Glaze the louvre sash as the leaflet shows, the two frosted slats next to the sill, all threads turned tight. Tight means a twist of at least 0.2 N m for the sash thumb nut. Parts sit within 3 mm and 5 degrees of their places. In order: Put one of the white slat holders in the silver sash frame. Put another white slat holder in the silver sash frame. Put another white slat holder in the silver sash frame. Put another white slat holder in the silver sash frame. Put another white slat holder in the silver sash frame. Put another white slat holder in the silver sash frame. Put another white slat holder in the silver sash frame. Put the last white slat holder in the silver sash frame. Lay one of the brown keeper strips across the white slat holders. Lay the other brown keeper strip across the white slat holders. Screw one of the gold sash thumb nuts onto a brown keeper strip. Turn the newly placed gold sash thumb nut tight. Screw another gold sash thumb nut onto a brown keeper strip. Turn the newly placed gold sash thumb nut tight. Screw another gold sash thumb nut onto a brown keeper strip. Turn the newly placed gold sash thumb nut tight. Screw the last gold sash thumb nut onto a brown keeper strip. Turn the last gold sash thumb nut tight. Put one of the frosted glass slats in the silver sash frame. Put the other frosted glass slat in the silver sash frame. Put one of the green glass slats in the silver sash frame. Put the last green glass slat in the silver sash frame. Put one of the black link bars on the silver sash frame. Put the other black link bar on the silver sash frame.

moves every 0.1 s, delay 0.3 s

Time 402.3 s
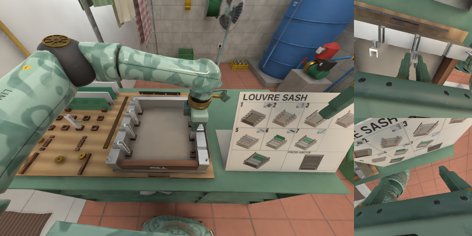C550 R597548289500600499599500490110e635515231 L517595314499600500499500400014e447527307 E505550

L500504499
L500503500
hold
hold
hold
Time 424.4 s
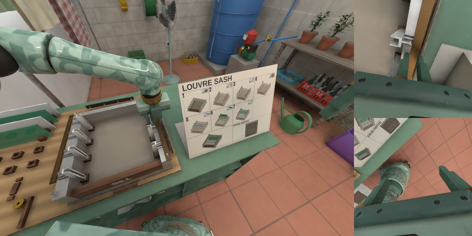C550 R597548288500600499599500490110e635515231 L479599324499600501594501534017e416518301 E505550

L500500500
L499496500
L499490500
L500479499
L500467499
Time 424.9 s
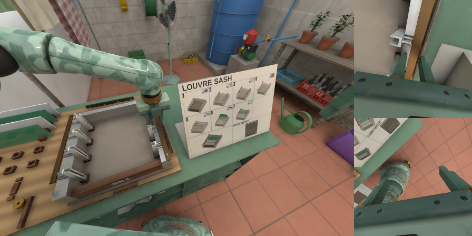C550 R597548288500600499599500490110e635515231 L479598324499600500594501534026e416518301 E505550

L500458499
L500452499
L500456499
L501469499
L500483500
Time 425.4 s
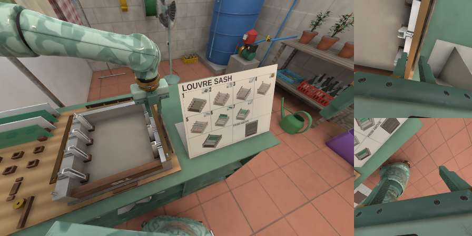C550 R597548288500600499599500490110e635515231 L479583324499600501594500534026e415510298 E505550

L500493500
hold
hold
hold
B497499508
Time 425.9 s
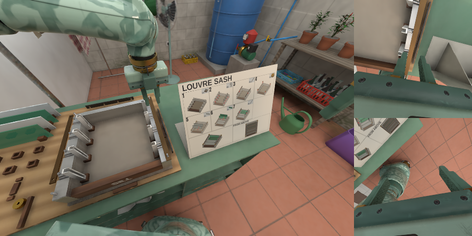C550 R597548288500600499599500490110e635515231 L479571324499600501594501534026e415503295 E505550

B493498523
B489497538
B485496550
B482495560
B481494567
B480494569
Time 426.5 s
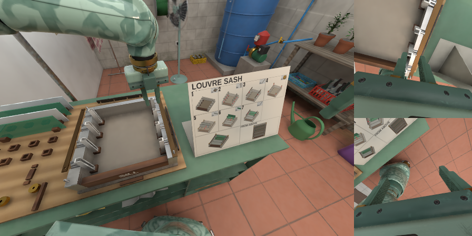C550 R597548288500600499599500490110e636515229 L479571324499600500594501534026e417503297 E505550

B480494568
B482494562
B484496552
B488497539
B493498524
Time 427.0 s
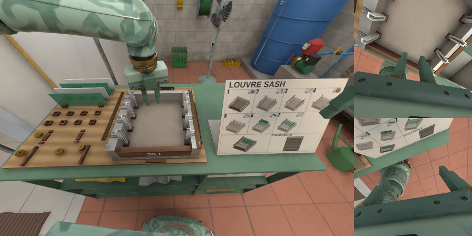C550 R597548288500600499599500490110e636515229 L479571324499600501594501534026e417503298 E505550

hold
hold
hold
hold
L494503505500502500500
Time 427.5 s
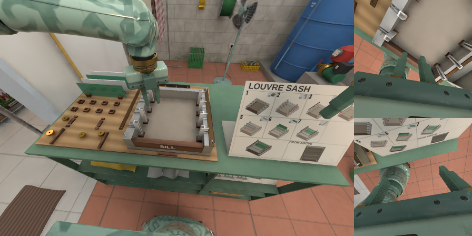C550 R597548288500600499599500490110e635515231 L479571324499600501594501534026e415503295 E505550

L487507514500504500500
L476513526500507500500
L466517535500509500500
L461520540500511500500
L460521542501511500500
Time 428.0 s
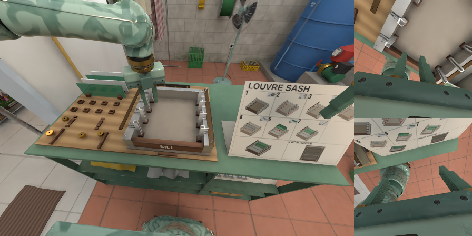C550 R597548288500600500599500490110e635515231 L473574330499600500596501528026e412507296 E505550

L459522543501511500500
L460524543501512500500
L464530539501511500500
L467538535501509500500
L471543531501508500500
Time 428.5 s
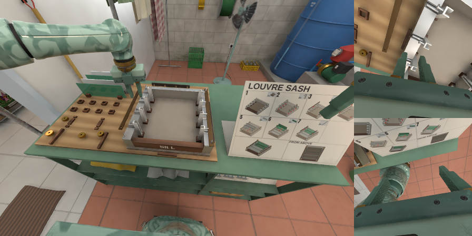C550 R597548288500600500599500490110e635515231 L454585351500600500600500510026e406519297 E505550

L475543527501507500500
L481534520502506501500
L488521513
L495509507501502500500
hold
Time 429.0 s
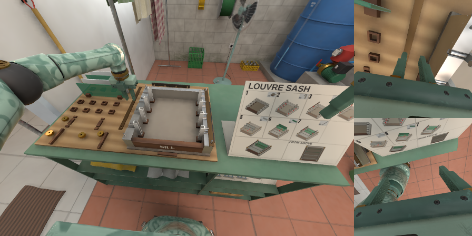C550 R597548288500600499599500490110e635515231 L438606367500600499600500493026e411536301 E505550

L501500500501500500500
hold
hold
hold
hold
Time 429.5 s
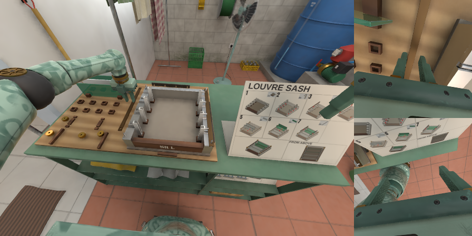C550 R597548288500600499599500490110e635515231 L436610370500600500600500491026e414541303 E505550

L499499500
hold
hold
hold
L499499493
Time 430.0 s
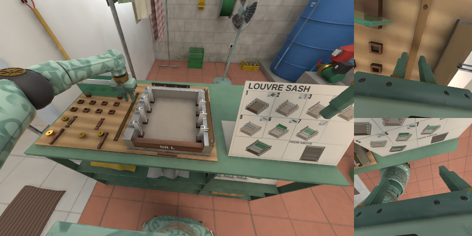C550 R597548288500600499599500490110e635515231 L435610370500600500600500491026e414541302 E505550

L499499484
L497498474e472488488
L497498466499499500500e469488485
L498499470
L499499480499500500500
L499499490
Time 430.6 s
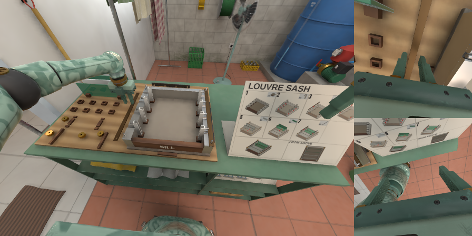C550 R597548288500600499599500490110e635515231 L435610364499600501600501491026e406538299 E505550

hold
L500500499
hold
hold
L500503499
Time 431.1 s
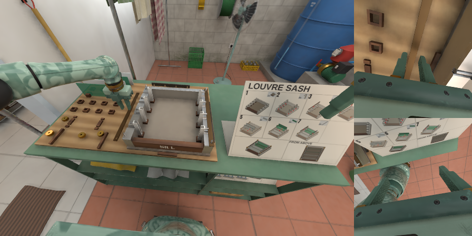C550 R597548288500600499599500490110e635515231 L434610354499600500600501491026e398536295 E505550

L501508499
L501512499
L500514500
L500513500
L500509500
L500504500500500500500
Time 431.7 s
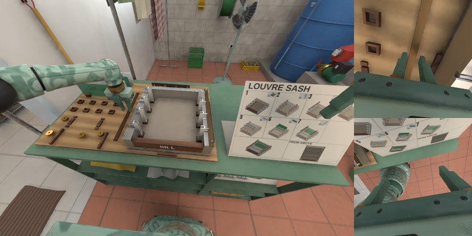C550 R597548288500600499599500490110e635515231 L435613354499600500600501491026e399538295 E505550

L500501499
hold
hold
L500499500500500500474
hold
hold
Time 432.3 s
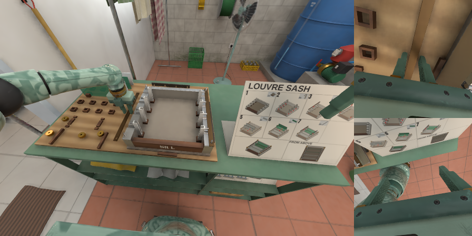C550 R597548288500600499599500490110e635515231 L435617354499600499600501491026e400540296 E505550

L500499499
L500498499
L500491499
L502482499
L508469496
L515457493
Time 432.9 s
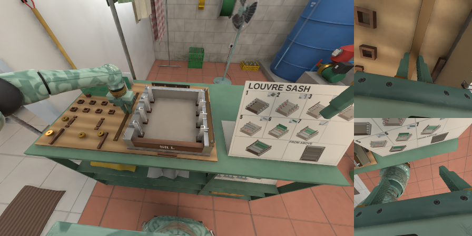C550 R597548288500600499599500490110e635515231 L435617354499600499600501491017e400540296 E505550

L523453489
L528456487499501500500e508471502
L529467486e510477503
L526480488
L518495492
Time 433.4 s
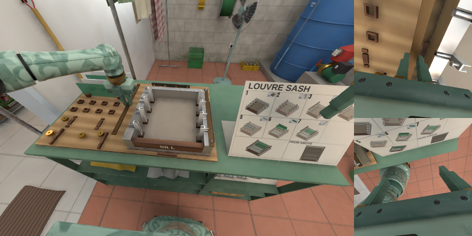C550 R597548288500600499599500490110e635515231 L444595350499600500600501491017e400527295 E505550

L511505495
L505506497
hold
hold
hold
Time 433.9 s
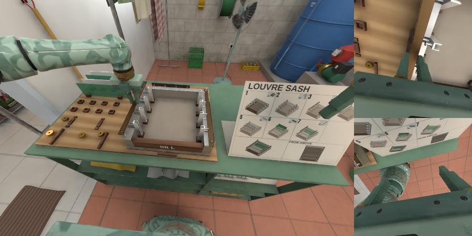C550 R597548288500600499599500490110e635515231 L453592347499600499600501491017e403525297 E505550

hold
L501501500
L502502500
L502503499501500500500
L501504499
L500505499
L500505500
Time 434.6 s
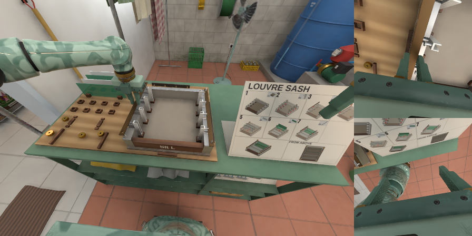C550 R597548288500600499599500490110e635515231 L454593347499600499600501491017e403526297 E505550

L500505500
L500504500
L500504499
L500505499
L500505499
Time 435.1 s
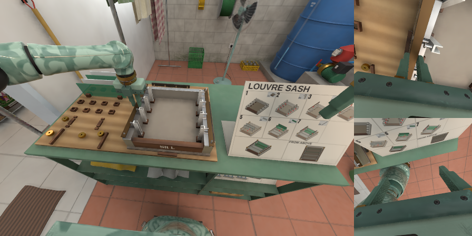C550 R597548288500600499599500490110e635515231 L454597347499600500600501491017e404527297 E505550

L500503500
L500501500
hold
hold
L499500499500500500520
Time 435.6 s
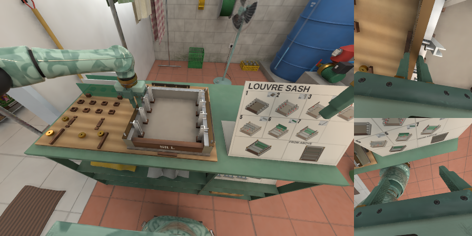C550 R597548288500600499599500490110e635515231 L454599347499600500600501491017e404528298 E505550

hold
hold
hold
L498496499
L495489498500499500500
L485487496500495500500
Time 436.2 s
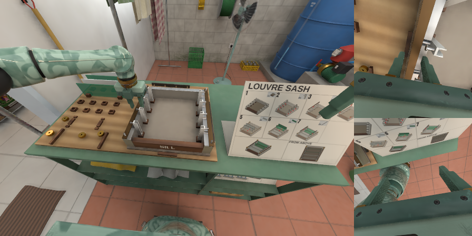C550 R597548288500600499599500490110e635515231 L454599346499600499600501491037e404529298 E505550

L471491492500491500500
L457497489500488500500
L448502486500485500500
L445506485500483500500
L444508485499483500500
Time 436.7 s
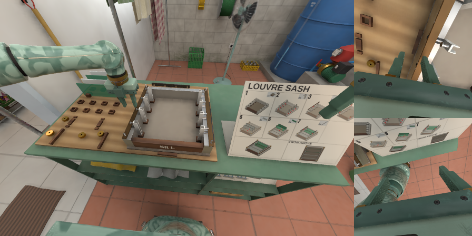C550 R597548288500600499599500490110e635515231 L444595344499600500600501500037e398526294 E505550

L443509485499483500500
L443509485500483501500
L444509485500483501500
L444509485500483500500
L444509484500483500500
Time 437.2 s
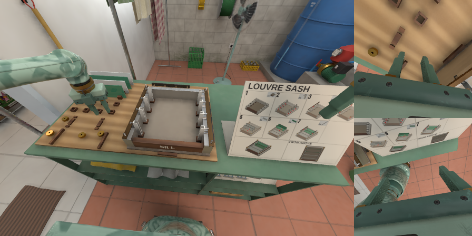C550 R597548288500600499599500490110e635515231 L414599336500600499595500532037e379529277 E505550

L444509485499483501500
L444509485499483501500
L444509485500483500500
L445508485500484500500
L448508486500485501500
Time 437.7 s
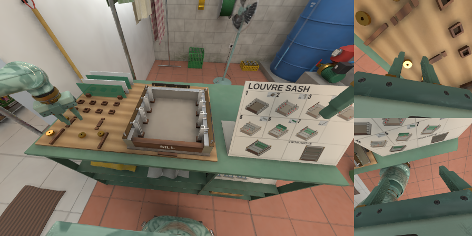C550 R597548288500600499599500490110e635515231 L383604328500600499580501560037e369534261 E505550

L458507489500487501500
L472504493500491501500
L485502496500496501500
L494500498
hold
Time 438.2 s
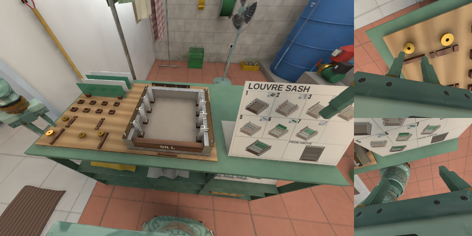C550 R597548288500600499599500490110e635515231 L357609320500600498560501580037e366537252 E505550

hold
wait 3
L501500500
hold
hold
hold
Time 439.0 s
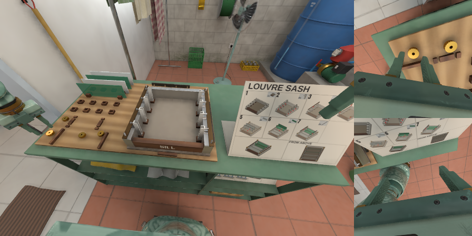C550 R597548288500600499599500490110e635515231 L354609320499600498559502581037e366537251 E505550

L500507500501499500500
L500514500
L500517499501499499500
L500516500
L500509499500500500500
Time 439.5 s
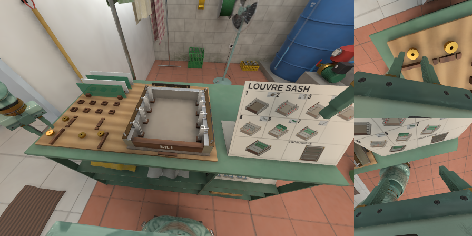C550 R597548288500600499599500490110e635515231 L354611320499600499558501582037e366538251 E505550

L500502499
hold
L500500500
L500500500500500500463
hold
hold
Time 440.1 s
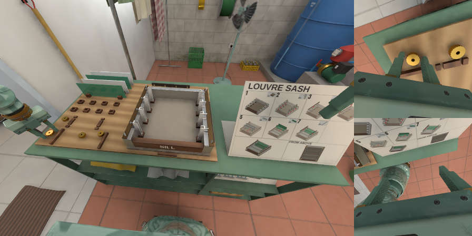C550 R597548288500600499599500490110e635515231 L354617320500600499558500582037e366539253 E505550

hold
L500498500
L501490499
L505481499
L520478496
L536479494500501500500
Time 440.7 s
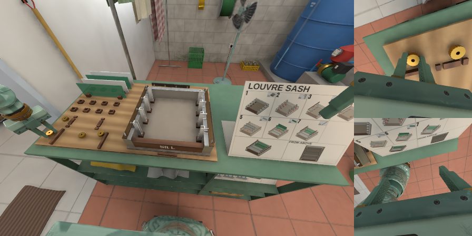C550 R597548288500600499599500490110e635515231 L354617320500600499558501582024e366539253 E505550

L550482493500502500500
L559485492
L562486491499502499500
L563487491499502499500
L563487491
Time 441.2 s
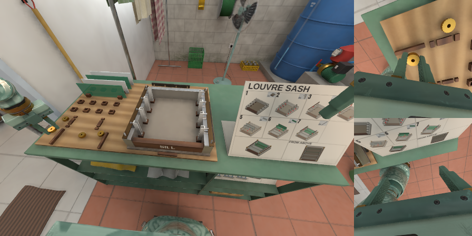C550 R597548288500600499599500490110e635515231 L372606318499600500559500581024e365537247 E505550

L563487490499502499500
L563486490e507491524
L564487491500502500500
L564486491500502500500
L563487490
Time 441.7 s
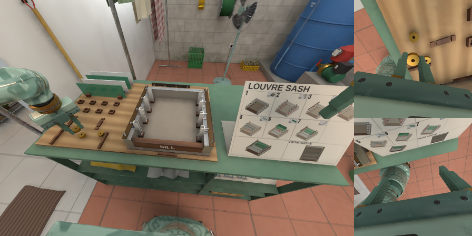C550 R597548288500600499599500490110e635515231 L403599313499600500561500579024e366536252 E505550

L562488491500502499500
L558489492
L545495493
L529501495499501499500
L514502497
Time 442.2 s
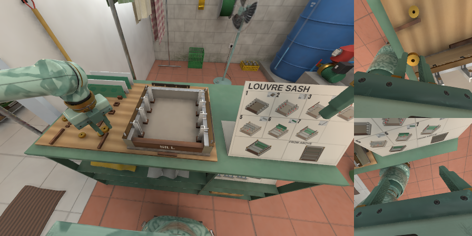C550 R597548288500600499599500490110e635515231 L436592309499600501564500577024e375530272 E505550

hold
L501499499
hold
hold
L500502499
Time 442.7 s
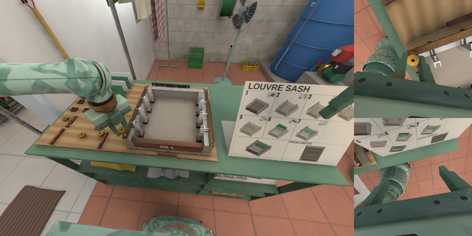C550 R597548288500600499599500490110e635515231 L450591307500600500565500576024e384527282 E505550

L501504499
L501505499
L500505500
L500505500
L500505499
L500505499
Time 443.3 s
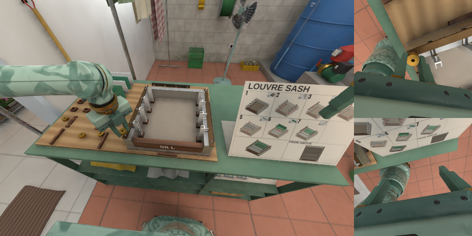C550 R597548288500600499599500490110e635515231 L451593307500600500565500576024e384528282 E505550

L500504499
L500502499
hold
hold
hold
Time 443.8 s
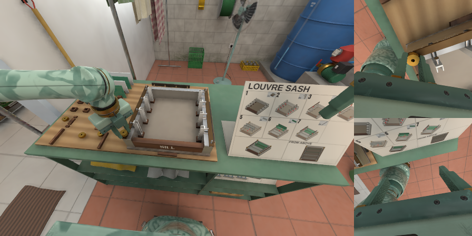C550 R597548288500600499599500490110e635515231 L450596307500600500565500576024e384529282 E505550

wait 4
L500499498500524500500
L500499498500548500500
L500499498500556500500
L500499498500557500500
L500499498500558500500
L500499498500558500500
